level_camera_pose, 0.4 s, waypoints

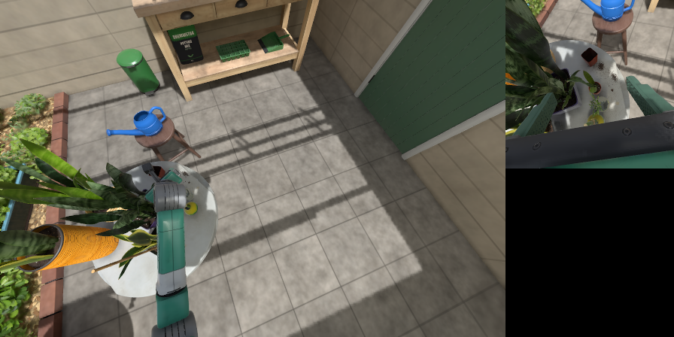R -351 618 187, -56 72 42, 61 1 79, 103. Camera 1523, 0 93 36, 100 0 0
R412654297444572542561501579103

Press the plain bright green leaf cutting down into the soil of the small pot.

R408662297463582543577501564107
